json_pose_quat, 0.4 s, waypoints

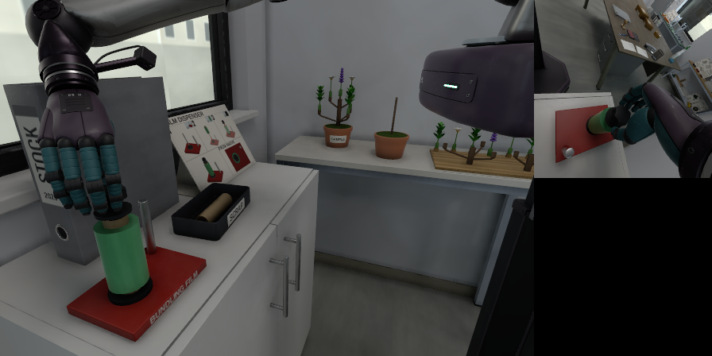R 575 149 183, 0 -1 -100, -65 76 0, 46, tips 15 16 124, 21 77 125, 4 78 125, -13 78 122, -28 80 109. Base. Camera 293 467 344, 19 -91 -36, -98 -19 -1
{"arm": {"position": [0.575, 0.149, 0.183], "rotation": [0.002, 0.344, -0.939, 0.003], "gripper": 0.046, "thumb": [0.015, 0.016, 0.124], "index": [0.021, 0.077, 0.125], "middle": [0.004, 0.078, 0.125], "ring": [-0.013, 0.078, 0.122], "little": [-0.028, 0.080, 0.109]}, "base": [0.000, 0.000, 0.000]}

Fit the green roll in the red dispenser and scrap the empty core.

{"arm": {"position": [0.574, 0.150, 0.183], "rotation": [0.004, 0.198, -0.980, 0.003], "gripper": 0.021, "thumb": [0.016, 0.034, 0.121], "index": [0.021, 0.066, 0.124], "middle": [0.004, 0.072, 0.124], "ring": [-0.013, 0.070, 0.121], "little": [-0.028, 0.072, 0.109]}}
